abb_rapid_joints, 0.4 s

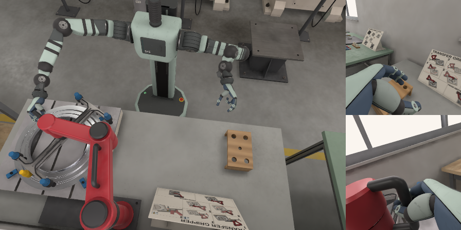R joints 132 53 18 74 -11 -6 17, 687 -410 303, 60 69 -41, 75 -66 1, 0, tips 13 33 104, 18 42 105, 3 43 104, -10 45 102. L joints 147 103 74 134 84 28 18, 437 437 320, 75 -33 -57, -40 -92 0, 48, tips 13 -9 105, 20 -70 105, 5 -69 105, -8 -34 55. Torso joints 706. Base. Camera 977 260 1201, -45 -6 -89, -19 98 3
T_ROB_R: MoveAbsJ [131.9,53.4,17.9,74.2,-11.3,-6.0,16.7], vmax, fine, tool0;
T_ROB_R: g_MoveTo 0.0;
T_ROB_R: Set_thumb [13.0,32.7,103.5];
T_ROB_R: Set_index [17.7,41.8,105.1];
T_ROB_R: Set_middle [3.4,42.7,103.7];
T_ROB_R: Set_ring [-10.0,44.9,102.4];
T_ROB_L: MoveAbsJ [147.2,103.2,74.2,134.2,83.6,27.8,18.4], vmax, fine, tool0;
T_ROB_L: g_MoveTo 47.7;
T_ROB_L: Set_thumb [12.9,-9.3,104.7];
T_ROB_L: Set_index [20.1,-69.9,105.2];
T_ROB_L: Set_middle [5.4,-69.4,105.1];
T_ROB_L: Set_ring [-8.1,-34.0,55.0];
Set_torso [705.7];
Set_base [0.0,0.0,0.0];

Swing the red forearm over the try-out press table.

T_ROB_R: MoveAbsJ [125.8,53.0,19.9,62.3,-13.2,-12.3,19.4], vmax, fine, tool0;
T_ROB_R: Set_thumb [14.2,39.0,101.6];
T_ROB_R: Set_index [17.4,35.1,102.4];
T_ROB_R: Set_middle [3.4,43.1,104.3];
T_ROB_R: Set_ring [-9.8,42.6,101.3];
T_ROB_L: MoveAbsJ [147.2,103.2,74.3,134.4,83.8,27.7,18.7], vmax, fine, tool0;
T_ROB_L: g_MoveTo 48.0;
T_ROB_L: Set_thumb [12.9,-8.9,105.1];
T_ROB_L: Set_index [20.0,-70.1,104.9];
T_ROB_L: Set_middle [5.4,-69.6,105.1];
T_ROB_L: Set_ring [-8.1,-34.3,54.8];
Set_base [-0.1,-0.2,0.0];
